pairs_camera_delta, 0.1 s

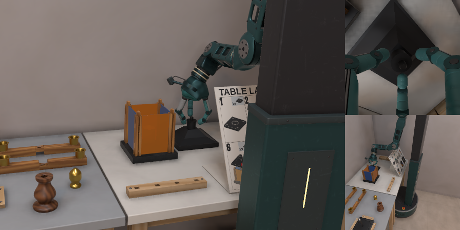R 67 10 1593, -8 84 54, 82 -26 52, 48, tips 0 -32 153, 28 16 153, -28 16 152. Base. Camera 1350, 5 -95 -31

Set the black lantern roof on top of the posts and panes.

position x=-1 y=+14 z=+4 thumb thumb_x=+0 thumb_y=+0 thumb_z=+0 index index_x=+0 index_y=+0 index_z=+0 middle middle_x=+0 middle_y=+0 middle_z=+0 | base forward=+0 left=+0 turn_left=+0.0
